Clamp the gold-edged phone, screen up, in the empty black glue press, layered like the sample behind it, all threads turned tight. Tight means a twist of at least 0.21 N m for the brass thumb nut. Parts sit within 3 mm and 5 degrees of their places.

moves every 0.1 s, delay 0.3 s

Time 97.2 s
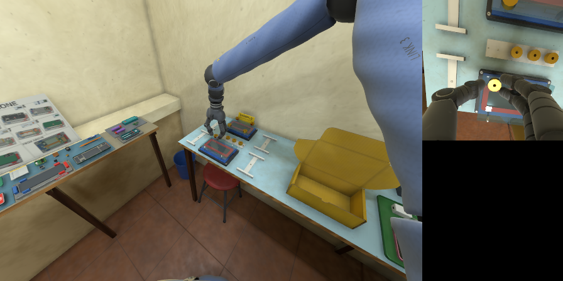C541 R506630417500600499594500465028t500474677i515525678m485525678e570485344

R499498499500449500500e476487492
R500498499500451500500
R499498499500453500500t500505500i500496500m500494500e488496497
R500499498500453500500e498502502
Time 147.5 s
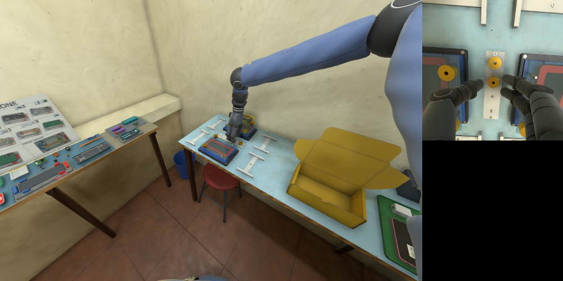C541 R536638418500600500439500421035t500470677i515528678m485528678e604504345

hold
Rt500505500i500497500m500495500
Ri500496500
Rt500505500m500495500
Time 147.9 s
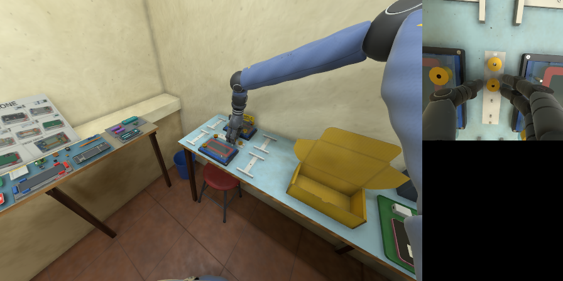C541 R536640417500600500439500421035t500470677i515528678m485528678e604505346

Rt500505500i500496501m500495500
Rt500505500i500496500m500495500
Rt500505500i500495500m500495500
Rt500501500i500495500m500494500
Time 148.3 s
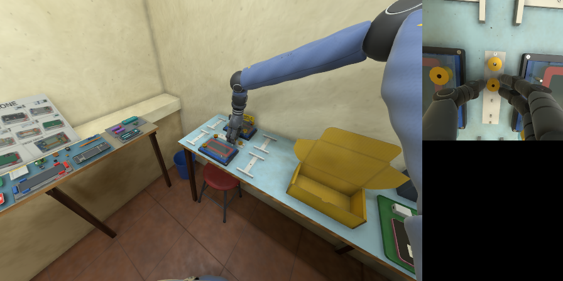C541 R536640417500600500439500421025t500476677i515524678m485522678e604505346

Ri500495500m500499499
Rt500500499i500495500m500500499
Ri500498500
Rt500505498i500499499m500495499
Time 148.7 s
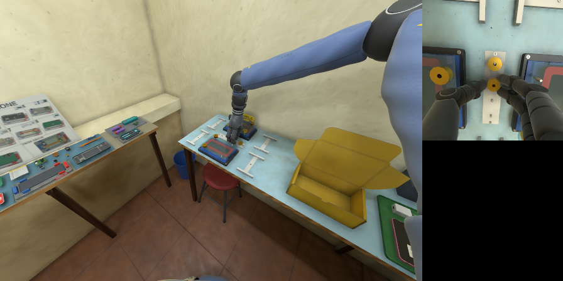C541 R536640417500600500439500421020t500477677i515519678m485519679e604505346

Rt500508498i500497499m500492499
Rt500506499i500498499m500494499
Ri500497499
Rt500506498i500496498m500494498
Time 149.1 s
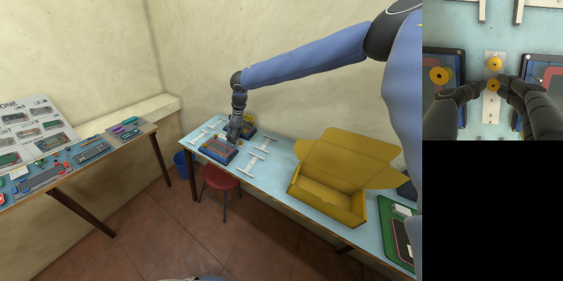C541 R536640417500600500439500421019t500478677i515519678m485519678e604505346

Rt500507498
hold
R499497499
R499488500
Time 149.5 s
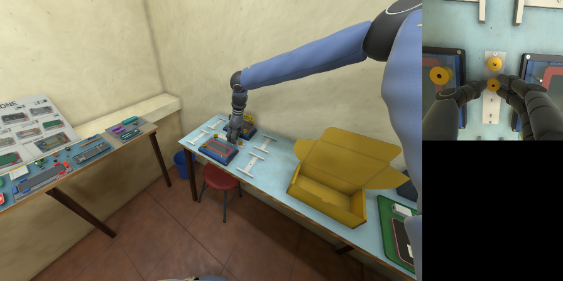C541 R536640417500600500439500421018t500478677i515518678m485519679e604505346

R499478500500498500500i500496499m500493498
R499467498500484500500
R498463495500469500500t500508498i500495499e500481491
R494467490500457500500t500508497m500492497e499480491
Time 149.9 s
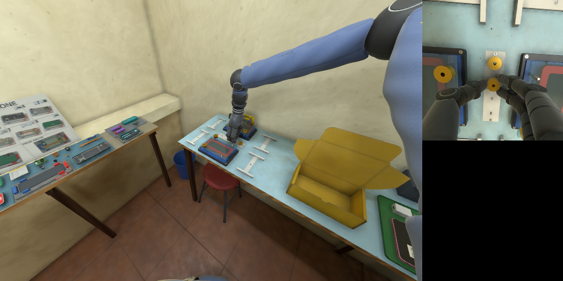C541 R536635418500600500440500420018t500478677i515518678m485519679e604502344

R491477484499450500500t500509497i500494498e493476490
R488486480499448500500
R487493478500448500500
R488497478500447500500e489480492
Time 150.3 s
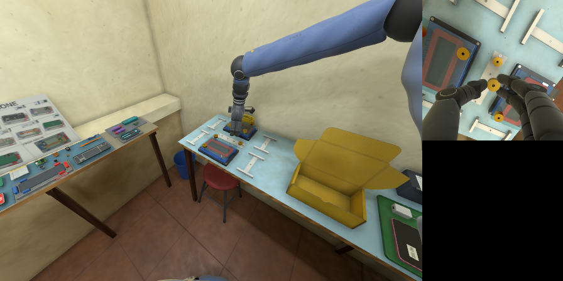C541 R534622414500600500496500400017t500479677i515518678m485519679e603492339

R489498478499447500500e487480492
R489498478499447500500e486481492
R488498479500448500500e487482492
R488498479500448500500e486483492
